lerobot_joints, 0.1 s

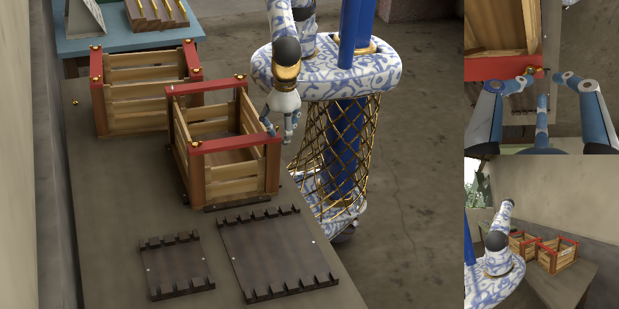R joints -49 50 32 65 -25 72 -68, 297 531 1007, 0 -1 -100, -84 54 0, 39, tips 0 -24 145, 25 15 147, -25 15 146. Torso joints 579. Base. Camera 792 1823 1953, -21 -78 -59, -96 26 0
{"j1.pos": -49.5, "j2.pos": 49.9, "j3.pos": 31.7, "j4.pos": 65.4, "j5.pos": -25.2, "j6.pos": 71.5, "j7.pos": -67.5, "grip.pos": 27, "thumb_x.pos": 0.0, "thumb_y.pos": -24.1, "thumb_z.pos": 145.1, "index_x.pos": 24.9, "index_y.pos": 14.7, "index_z.pos": 146.6, "middle_x.pos": -25.0, "middle_y.pos": 14.7, "middle_z.pos": 146.3, "t1.pos": 579.3, "forward.pos": 0.0, "left.pos": 0.0, "turn_left.pos": 0.0}

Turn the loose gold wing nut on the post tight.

{"j1.pos": -46.3, "j2.pos": 47.1, "j3.pos": 32.6, "j4.pos": 71.2, "j5.pos": -25.2, "j6.pos": 69.0, "j7.pos": -70.5, "grip.pos": 29, "thumb_x.pos": 0.0, "thumb_y.pos": -29.1, "thumb_z.pos": 146.6, "index_x.pos": 24.8, "index_y.pos": 14.4, "index_z.pos": 146.7, "middle_x.pos": -25.0, "middle_y.pos": 14.8, "middle_z.pos": 146.2, "t1.pos": 579.2, "forward.pos": 0.0, "left.pos": -0.1, "turn_left.pos": 0.0}
